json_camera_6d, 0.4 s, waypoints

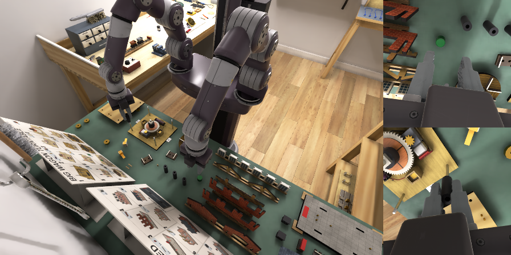R -292 -54 853, 0 65 76, -86 39 -34, 15. L 14 141 682, 0 63 78, -82 -44 35, 34. Base. Camera 1508, 1 -64 -77
{"right": {"position": [-0.292, -0.054, 0.853], "rotation": [0.518, 0.654, -0.551, -0.855, 0.394, -0.337], "gripper": 0.015}, "left": {"position": [0.014, 0.141, 0.682], "rotation": [-0.567, 0.639, -0.521, -0.824, -0.442, 0.355], "gripper": 0.034}, "base": [0.000, 0.000, 0.000]}

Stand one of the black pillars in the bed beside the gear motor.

{"right": {"position": [-0.295, -0.056, 0.855], "rotation": [0.535, 0.651, -0.538, -0.845, 0.406, -0.349], "gripper": 0.007}, "left": {"position": [0.014, 0.141, 0.682], "rotation": [-0.567, 0.639, -0.521, -0.824, -0.441, 0.356], "gripper": 0.034}, "base": [0.000, 0.000, 0.000]}
